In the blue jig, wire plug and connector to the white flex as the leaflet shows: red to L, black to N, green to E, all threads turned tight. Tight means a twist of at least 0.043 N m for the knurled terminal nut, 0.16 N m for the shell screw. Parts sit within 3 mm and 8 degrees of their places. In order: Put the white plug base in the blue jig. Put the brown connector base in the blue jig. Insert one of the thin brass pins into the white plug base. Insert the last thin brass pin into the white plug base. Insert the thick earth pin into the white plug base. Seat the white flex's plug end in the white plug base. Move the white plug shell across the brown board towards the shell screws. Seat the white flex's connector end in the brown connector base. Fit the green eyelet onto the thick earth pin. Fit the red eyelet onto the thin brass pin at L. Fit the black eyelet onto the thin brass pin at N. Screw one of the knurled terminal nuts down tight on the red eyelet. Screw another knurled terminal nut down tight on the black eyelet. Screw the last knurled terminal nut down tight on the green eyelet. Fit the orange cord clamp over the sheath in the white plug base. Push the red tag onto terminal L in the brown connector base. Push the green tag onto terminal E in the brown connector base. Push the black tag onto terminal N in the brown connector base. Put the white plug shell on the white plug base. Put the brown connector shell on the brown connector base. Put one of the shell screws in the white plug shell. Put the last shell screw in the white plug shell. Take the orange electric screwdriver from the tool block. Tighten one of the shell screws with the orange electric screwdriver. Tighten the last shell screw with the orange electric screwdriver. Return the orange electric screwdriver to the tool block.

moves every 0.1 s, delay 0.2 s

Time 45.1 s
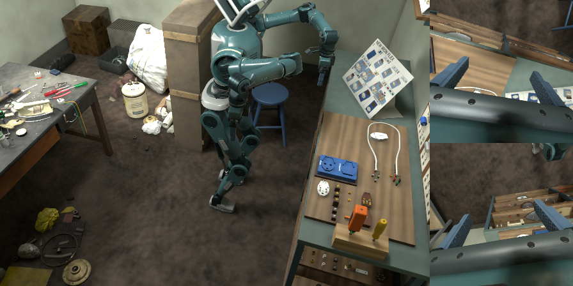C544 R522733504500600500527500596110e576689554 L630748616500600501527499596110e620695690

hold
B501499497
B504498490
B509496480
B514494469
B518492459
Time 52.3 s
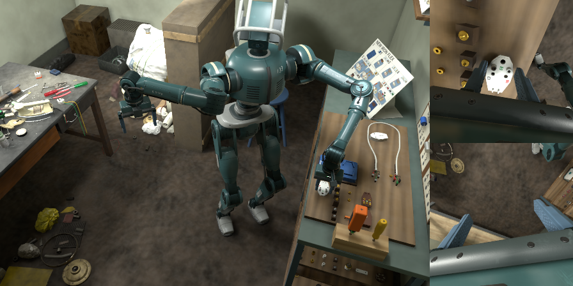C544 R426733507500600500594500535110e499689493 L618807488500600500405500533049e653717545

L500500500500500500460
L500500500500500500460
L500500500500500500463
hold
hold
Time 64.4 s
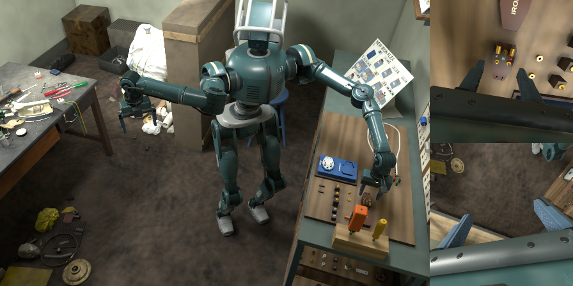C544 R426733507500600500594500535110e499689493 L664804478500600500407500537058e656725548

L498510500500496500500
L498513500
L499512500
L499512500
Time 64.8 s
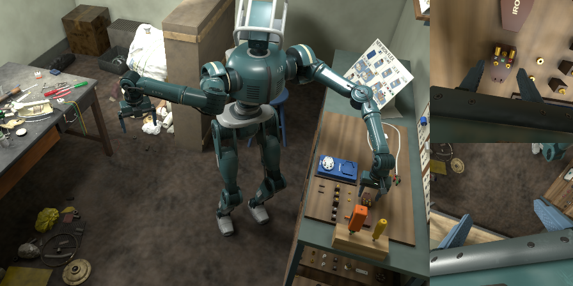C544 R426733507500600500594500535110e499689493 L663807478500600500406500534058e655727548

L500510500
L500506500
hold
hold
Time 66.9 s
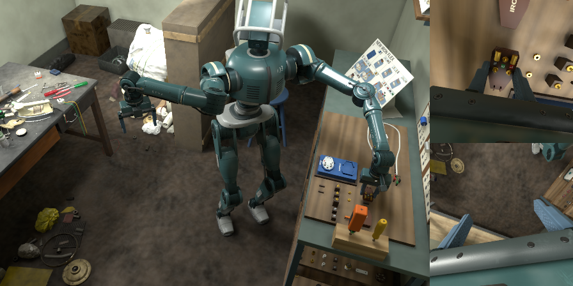C544 R426733507500600500594500535110e499689493 L662798482500600499406501534041e660720552

L487496554
L487499553500499500500
L487501553
L487502549
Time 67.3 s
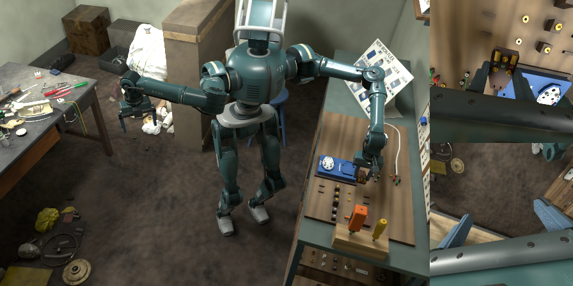C544 R427733507500600500594500535110e499689493 L657796502501600499406501533041e672712570

L490506538e509497525
L494509524
L498511511
L500511503
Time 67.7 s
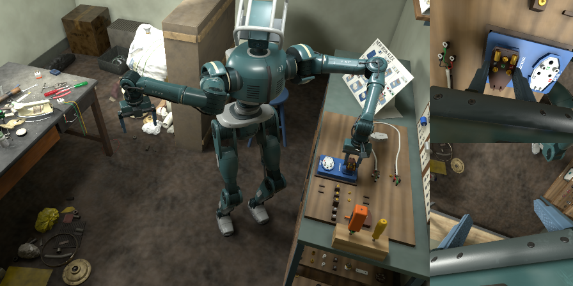C544 R426733507500600500594500535110e499689493 L652798518500600499406501533041e677711582

L500508501
L500503500
hold
hold
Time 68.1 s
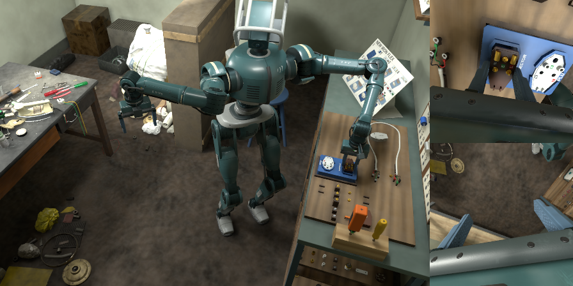C544 R426733507500600500594500535110e499689493 L653801519500600500406501533041e677712582

hold
L500502499500499500500
L500504499
L500505499
L500504499
L500504500
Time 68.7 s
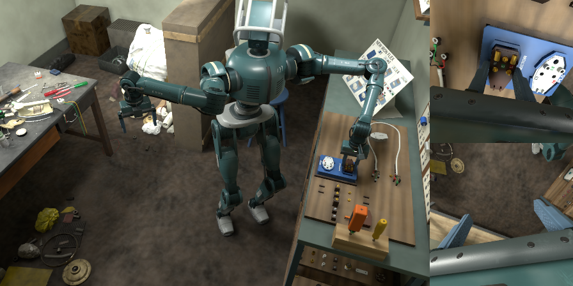C544 R426733507500600500594500535110e499689493 L652802518500600500405500532041e677713581

L501506500
L501505500
L500505500
L500505500
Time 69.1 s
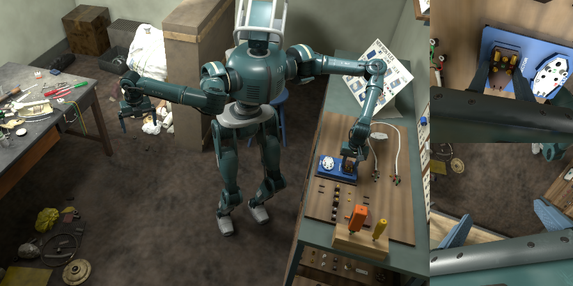C544 R426733507500600500594500535110e499689493 L653804518500600500405500532041e676714580

L500506500
hold
hold
L500504500
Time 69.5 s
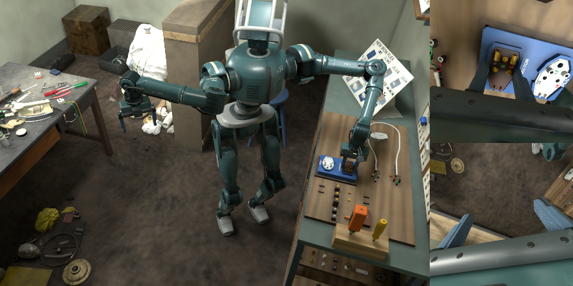C544 R426733507500600500594500535110e499689493 L653804518500600500405500532041e676714580

L500502500
L499502499
hold
L500502499
L501502499
L502502500
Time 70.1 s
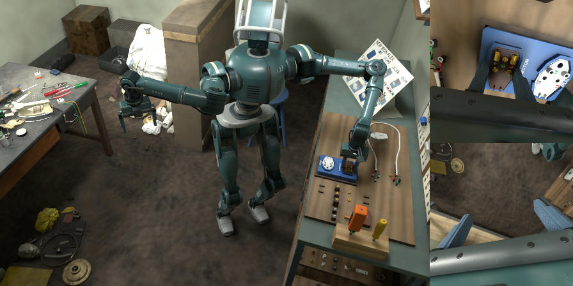C544 R426733507500600500594500535110e499689493 L653804518500600500405500532041e676714580

L501502501
L500502502
L499502502500500500500
L498502501
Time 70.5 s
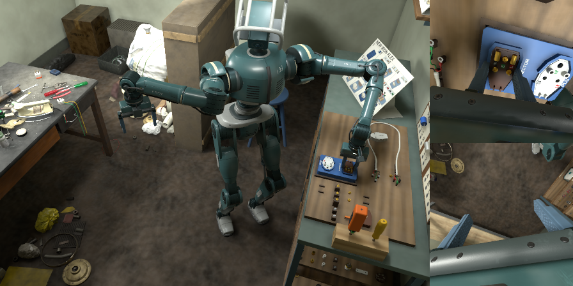C544 R426733507500600500594500535110e499689493 L653804518500600499405500532041e676714581

L498502500
L499502499
hold
L500502499
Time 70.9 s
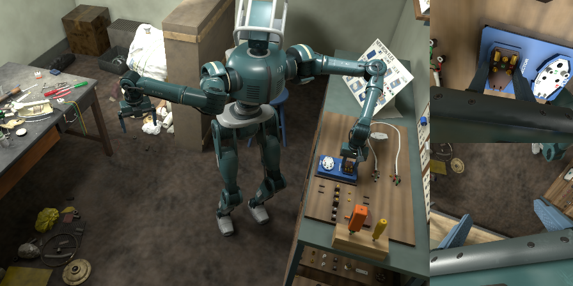C544 R426733507500600500594500535110e499689493 L652804518500600500405500532041e676714580

L501502500
L501504500
L501506500
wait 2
L501504500
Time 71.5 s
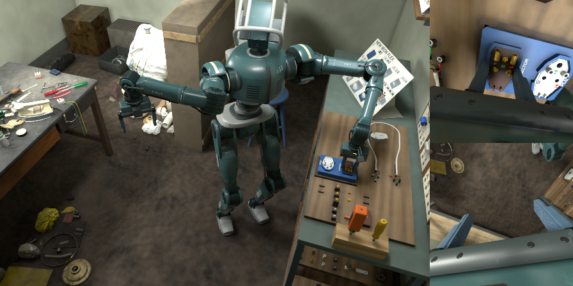C544 R426733507501600500594500535110e499689493 L652804518500600500405499532041e676714580

L501502500
L500502499
L500501498
L501501498
L502502499
L503501500
L502501501
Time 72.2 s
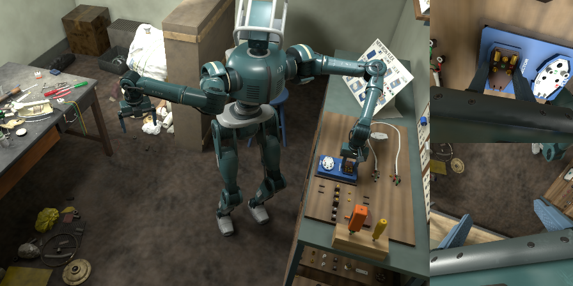C544 R426733507500600500594500535110e499689493 L653804518499600500405499532041e676714580

L500502502
L499502502
L498502501
L497502500
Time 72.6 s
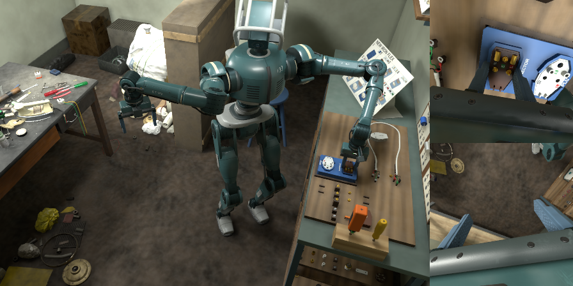C544 R426733507500600500594500535110e499689493 L653804518500600499405500532041e677714581

L498502499
L499502498
L500502499
L501502500
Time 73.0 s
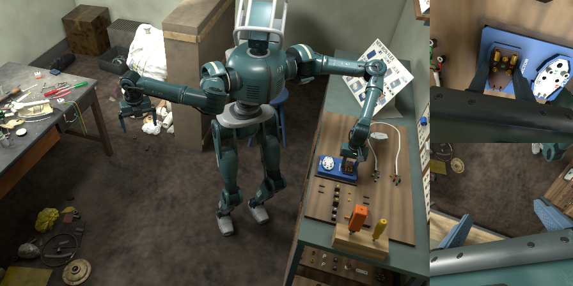C544 R426733507500600500594500535110e499689493 L652804518500600500405500532041e676714580

L501504500
L501506500
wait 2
L501504500
L501502500
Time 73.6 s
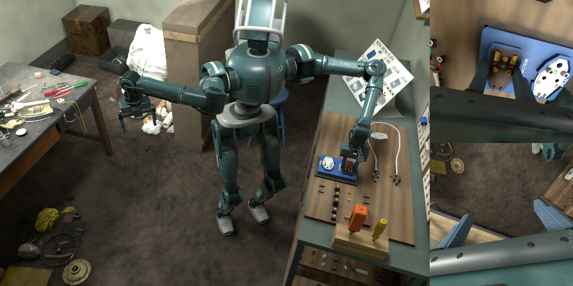C544 R426733507501600500594500535110e499689493 L652804518499600500405499532041e676715580

hold
L500501499
L501501499
hold
L502502500
L501502501
hold
L500502501
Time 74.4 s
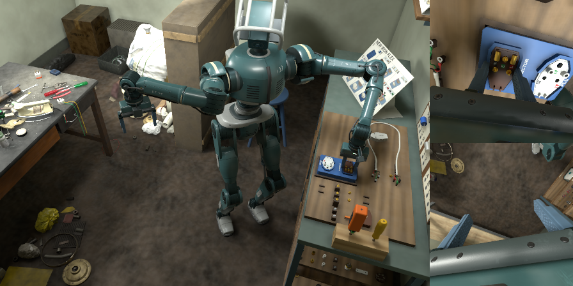C544 R426733507500600500594500535110e499689493 L653804518500600500405500532041e677715581

L499502501
L499502500
hold
L500502499
hold
L500502500
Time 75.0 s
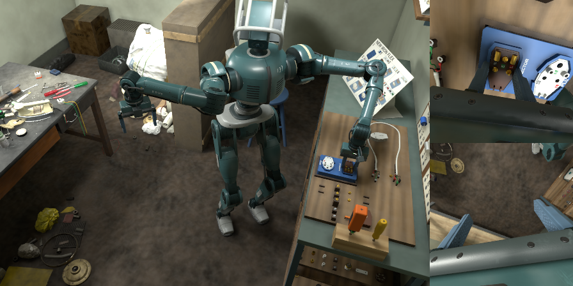C544 R426733507500600500594500535110e499689493 L653804518500600500405500532041e676715580

L500504500
L500506500
hold
hold
L500504500
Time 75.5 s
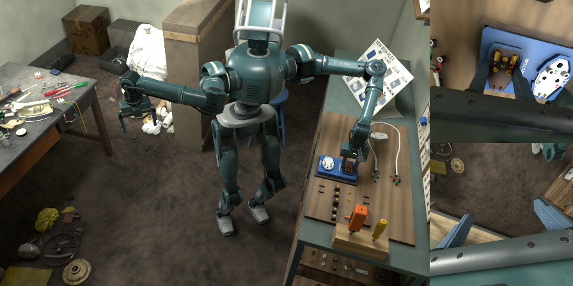C544 R426733507500600500594500535110e499689493 L653804518500600500405500532041e676715580

L500502500
L500501499
L499501498
L501501498
L502501499
L503501500
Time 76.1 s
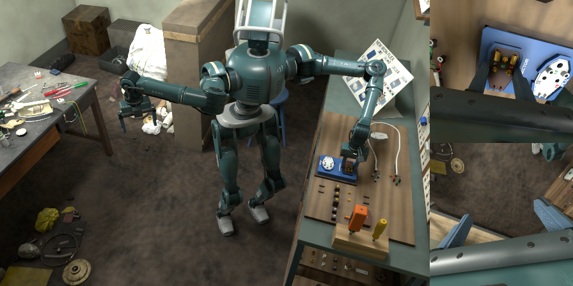C544 R426733507500600500594500535110e499689493 L653804518500600500405500532041e676715580

L502501502
L500501503
L498502503
L497502502e498497495
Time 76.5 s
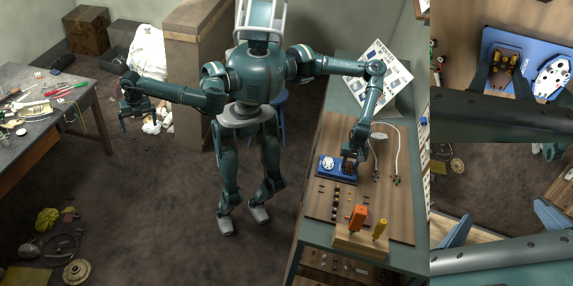C544 R426733507500600500594500535110e499689493 L653804518500600499405500532041e677715581

L497502500
L498502498
L500502498
hold
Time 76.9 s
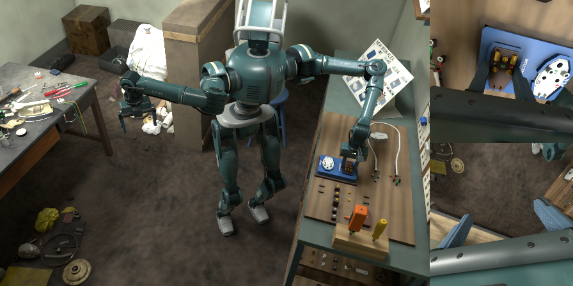C544 R426733507500600500594500535110e499689493 L652804518500600500405500532041e676714580

L501502500
L501504500
L501506500
hold
hold
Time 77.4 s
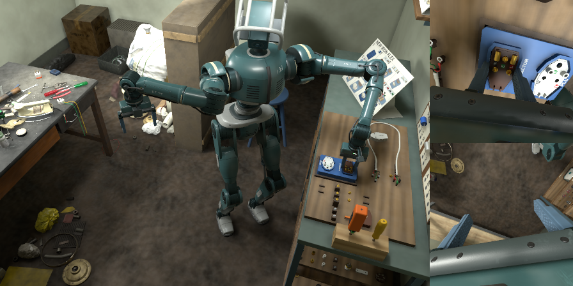C544 R426733507501600500594500535110e499689493 L652804518499600500405499532041e676714580

L501503500
L501500500
L501499500
hold
hold
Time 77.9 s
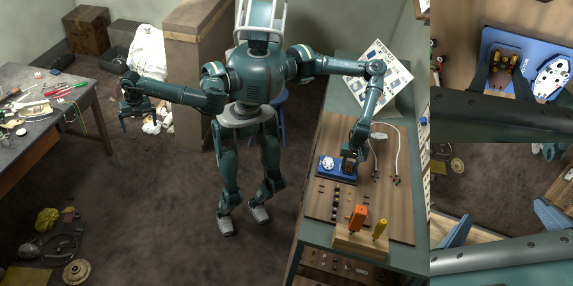C544 R426733507500600500594500535110e499689493 L653804518500600500405500532041e676714580

hold
L500500500500500500510
L500500500500500500507
hold
hold
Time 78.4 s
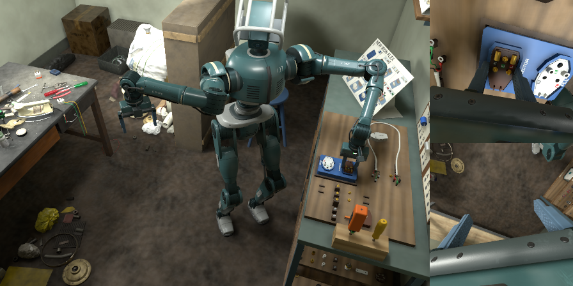C544 R426733507500600500594500535110e499689493 L653804518500600500405500532048e676714580

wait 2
L499490500
L498479498
L492473488500497500500
L483475477500495500500
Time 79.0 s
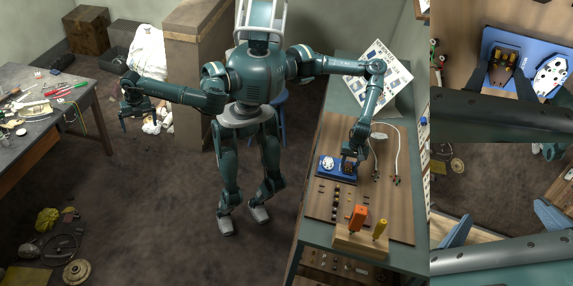C544 R426733507500600500594500535110e499689493 L652800518500600500405500532048e677712581

L475485466500493500500
L471494460500491500468
L471500459501491500500
L474501463500492500500e476500462
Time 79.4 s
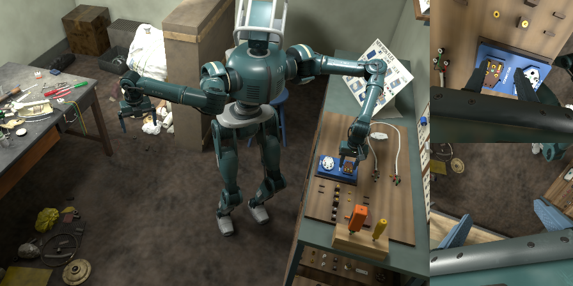C544 R426733507500600500594500535110e499689493 L643793505500600500402500522042e671710569

L482505474500494500500
L490509486
L496512495499499501500
L499511498
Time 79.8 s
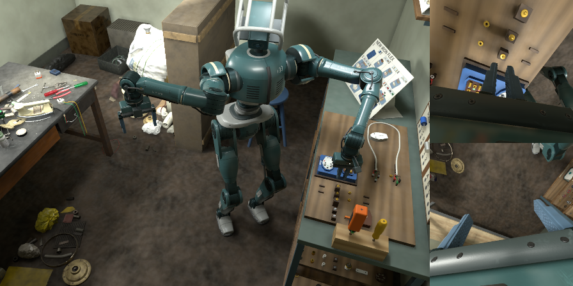C544 R426733507500600500594500535110e499689493 L635796493500600501401500514016e663711557

L501507500
hold
hold
hold
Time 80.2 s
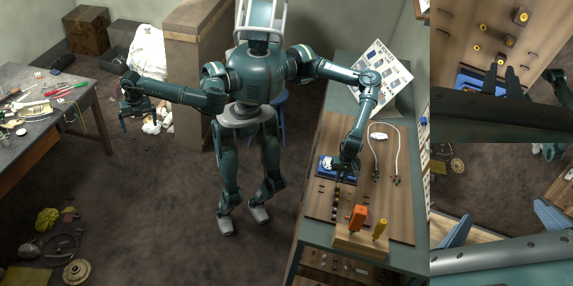C544 R426733507500600500594500535110e499689493 L635798493500600500401500513016e663713556

L500500500500500500493
hold
hold
hold
hold
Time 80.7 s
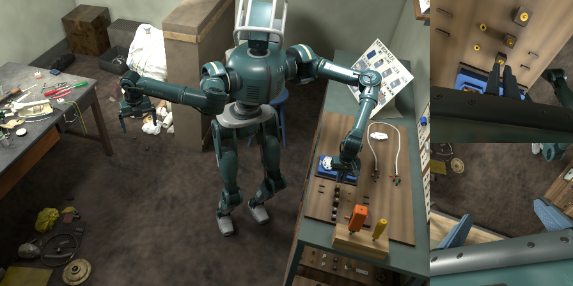C544 R426733507500600500594500535110e499689493 L635798493500600500401500513008e663713556

hold
L500505499
L501510498
L501513498
L501512499
L500510500
L500506500
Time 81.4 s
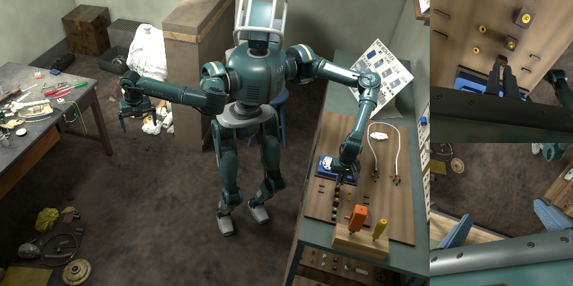C544 R426733507500600500594500535110e499689493 L635802492500600500401500513008e662716555

L500503500
hold
hold
L500500500500500500492
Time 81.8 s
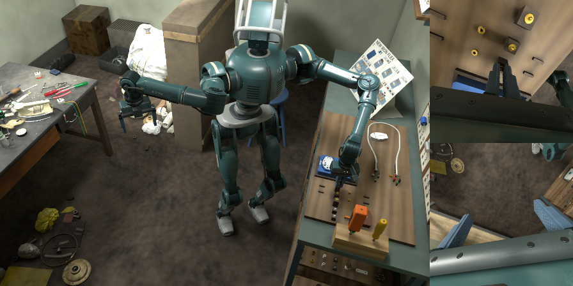C544 R426733507500600500594500535110e499689493 L635804492500600500401500513008e662717555

hold
hold
hold
hold
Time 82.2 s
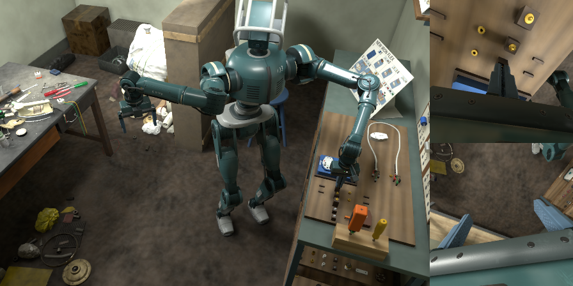C544 R426733507500600500594500535110e499689493 L635804492500600500401500513003e662717555

hold
L500491500
L500480501
L499468503
L498464508
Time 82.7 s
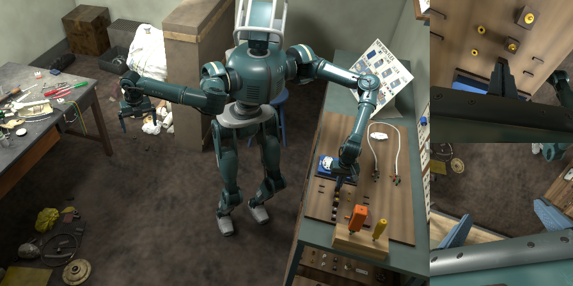C544 R426733507500600500594500535110e499689493 L635802492500600500401500513002e663715556

L495471521
L492483536e514483524
L490493546
L489498548
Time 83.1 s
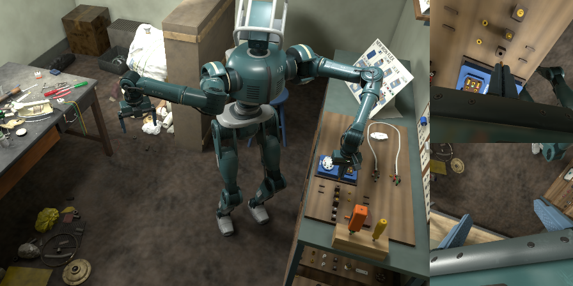C544 R426733507500600500594500535110e499689493 L634789499500600499401500513002e667707563

L490501547
L491502543
L493506531
L496511518
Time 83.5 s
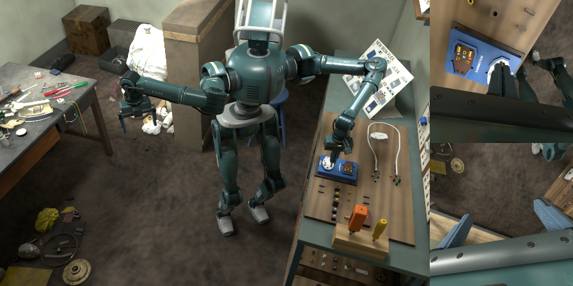C544 R426733507500600500594500535110e499689493 L629788518500600499401500513002e673706575

L498513507
L499511502
L500506500
hold
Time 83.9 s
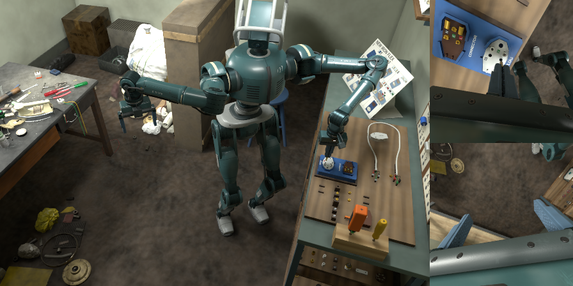C544 R426733507500600500594500535110e499689493 L628792525500600500401500513002e674708576

hold
hold
L500501500
L501503500
L501505500
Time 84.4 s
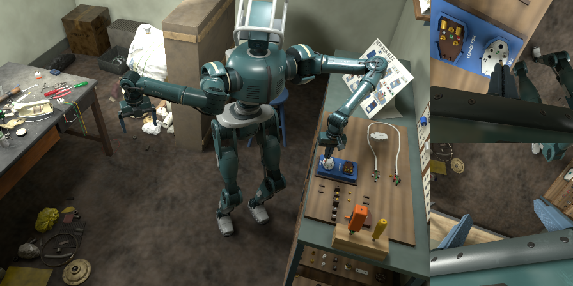C544 R426733507500600500594500535110e499689493 L628793525500600500401500513002e674708576

L501506500
L500506500e498499496
L500506500
L500505499
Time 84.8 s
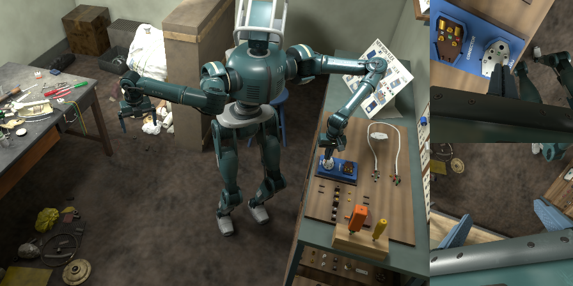C544 R426733507500600500594500535110e499689493 L628796526500600500401500513002e674709576

L500506500
L500506500
L500507500
L500508500
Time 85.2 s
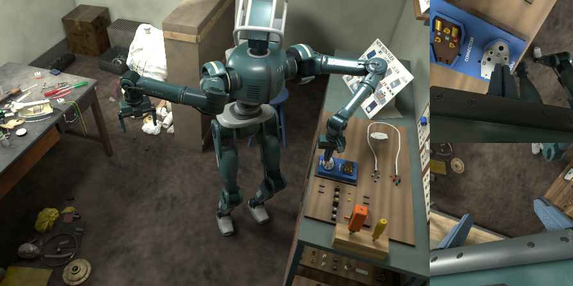C544 R426733507500600500594500535110e499689493 L628798525500600500401500513002e674709575

L500507500
L500507500
L500509500
L500510500
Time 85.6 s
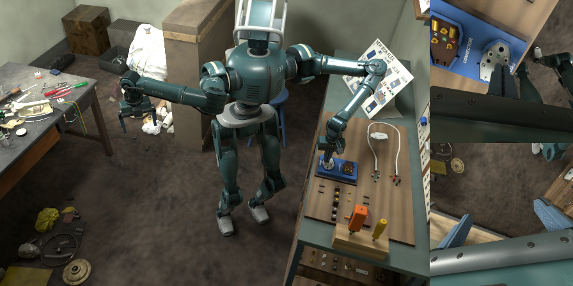C544 R426733507500600500594500535110e499689493 L628800525500600500401500513002e674710574

L500510500
L500507500
hold
hold
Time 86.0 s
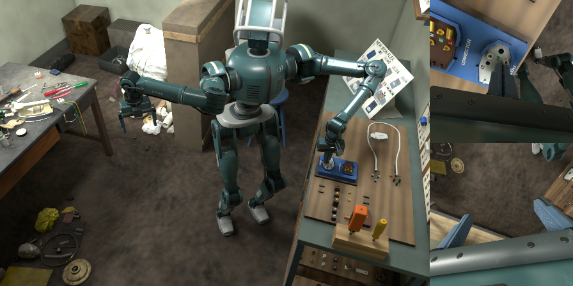C544 R426733507500600500594500535110e499689493 L628802525500600500401500513002e674711574

L500503500
L500500501500500500511
hold
L500499500
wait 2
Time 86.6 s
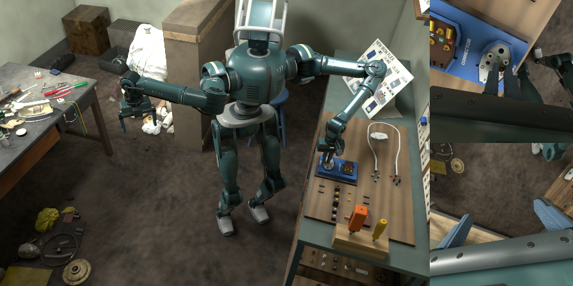C544 R426733507500600500594500535110e499689493 L628802526500600500401500513013e674711574

hold
L500490500
L500481497500500500503
L501479482
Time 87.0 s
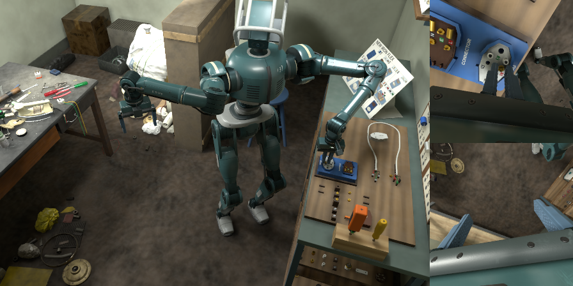C544 R426733507500600500594500535110e499689493 L628800525500600500401500513013e674711574

L503484466
L504491455e485497472
L504497450e481500467
L504500449
